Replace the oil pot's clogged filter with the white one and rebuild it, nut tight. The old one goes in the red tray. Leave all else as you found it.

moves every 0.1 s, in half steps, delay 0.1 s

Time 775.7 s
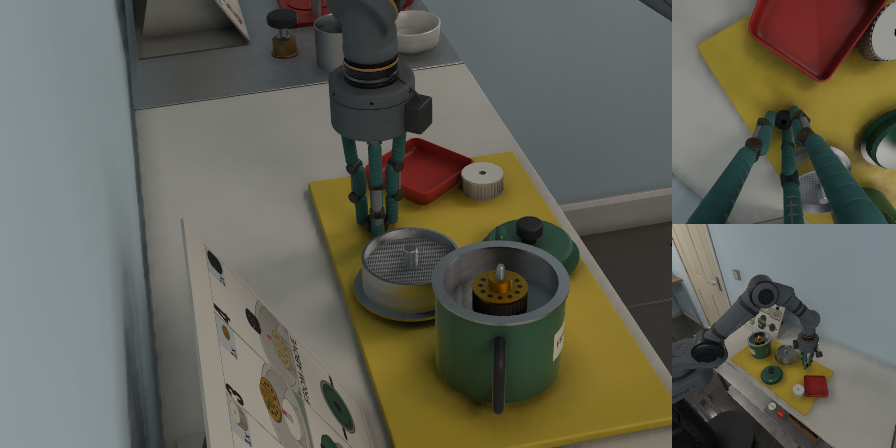C534 R502696540500600500586500551027e544585524

hold
hold
R501498499
hold
hold
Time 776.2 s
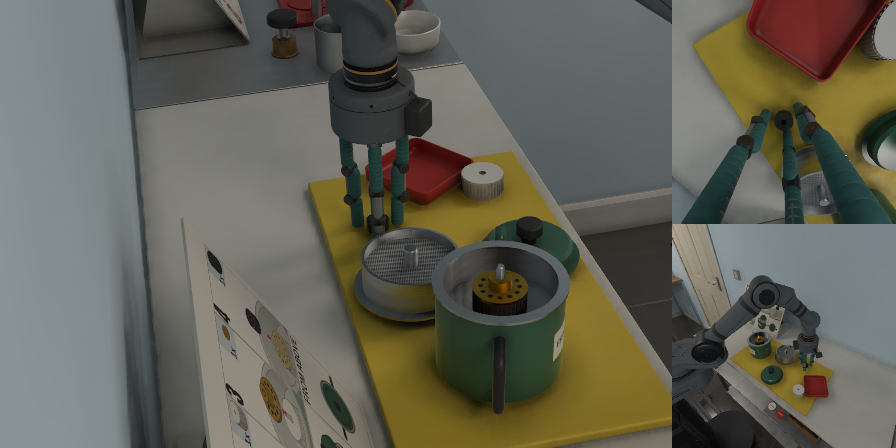C534 R502697540500600500586500551042e544585524

hold
R500484500
R500464500
R504436490
R512416475500500500496
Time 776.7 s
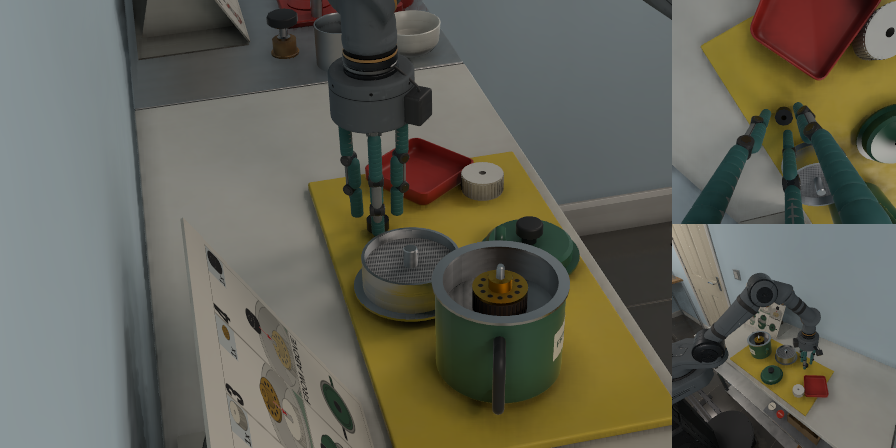C534 R502691540500600500586500551042e545583523

R521412454
R530422435
R536436419
R540448412
R543458406
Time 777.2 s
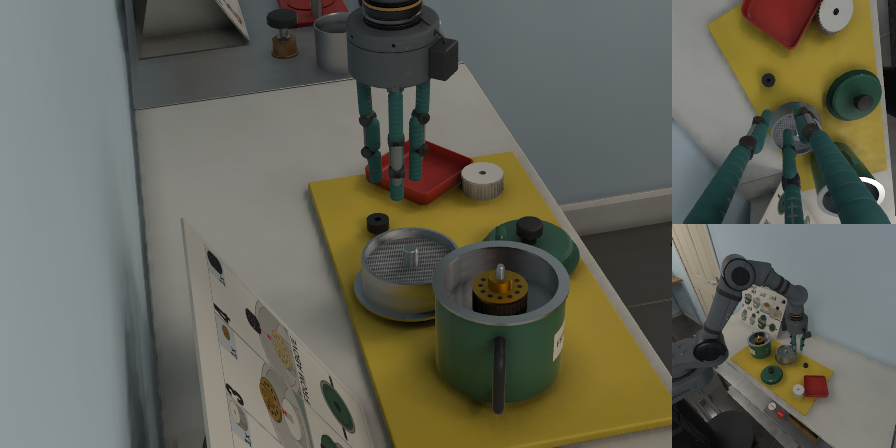C534 R510669522499600500586501551038e560566509

R544466402
R546472401
R546478401
R547484399
R547488399
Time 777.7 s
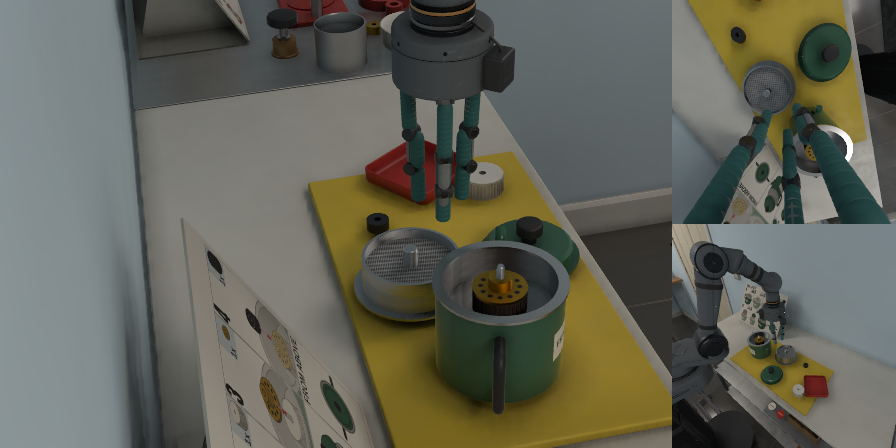C534 R523662496499600500586501551038e574559496

R546492401
R543496406
R534498428
R522500452
R512500478
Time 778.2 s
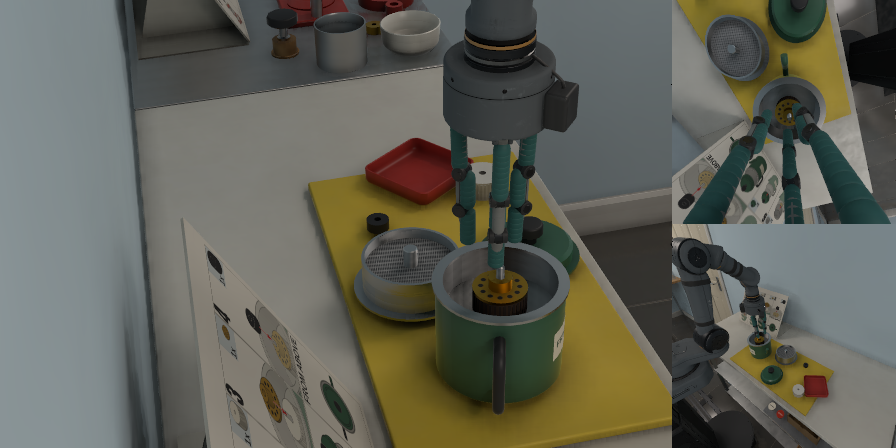C534 R532661476499600501586500551038e581557487

R503500494
hold
hold
R501510501
R503520500
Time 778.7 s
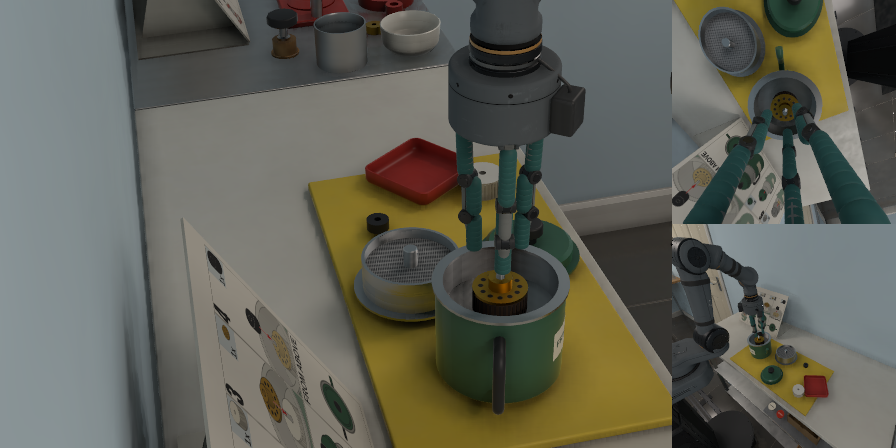C534 R533662475500600500586500551038e581557487

R503532500
R501540501
R500534500
R500524500
hold
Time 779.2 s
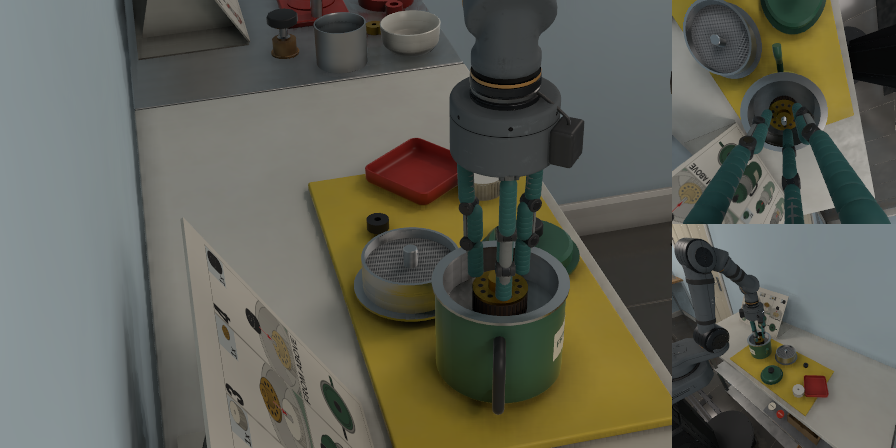C534 R533670475500600500586500551038e576558486

R500502500
hold
R500500500500500500474
hold
hold
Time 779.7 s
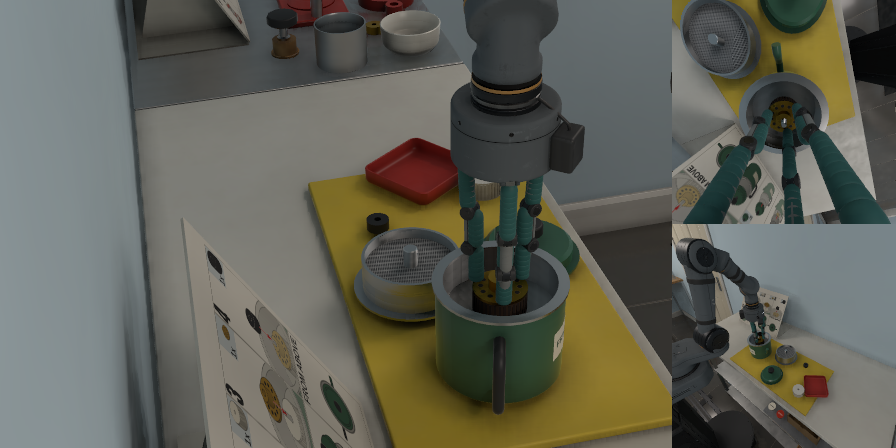C534 R533670475500600500586500551034e576558486

hold
hold
hold
hold
hold
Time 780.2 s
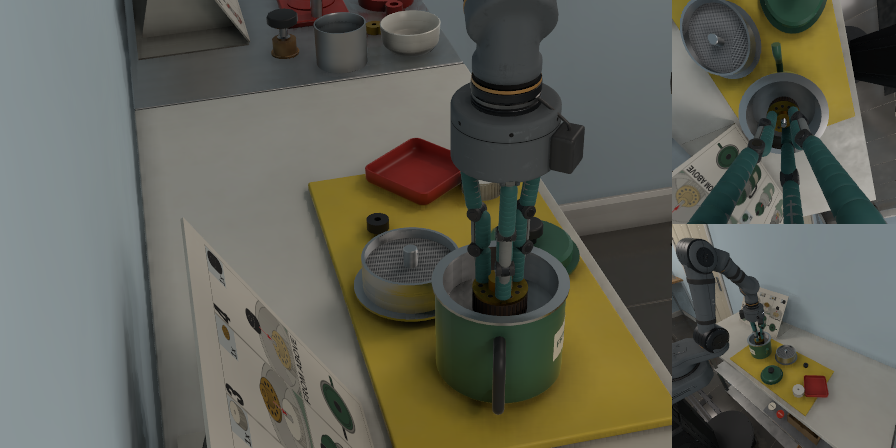C534 R533670475500600500586500551022e576558486

hold
hold
R500484500
R500468500e525496499
R500450500e534494501
R499438501e536494506
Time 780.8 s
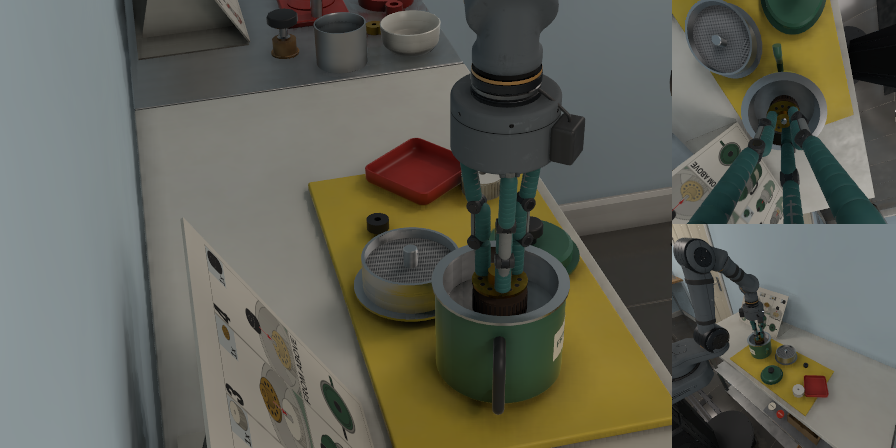C534 R533667475500600500586500551022e578557486

R498440509
R497450521
R492470553
R486488583
R484508603
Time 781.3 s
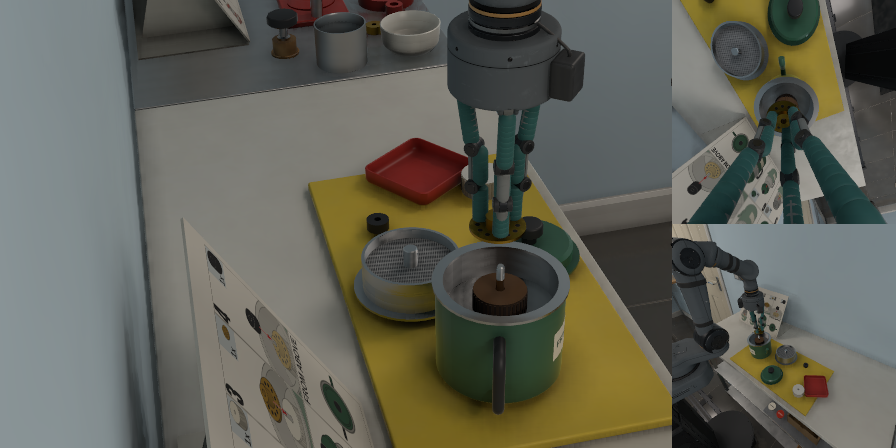C534 R532653483500600500586500551022e585557491

R483520607
R484530605
R484538603
R484548600
R484554597
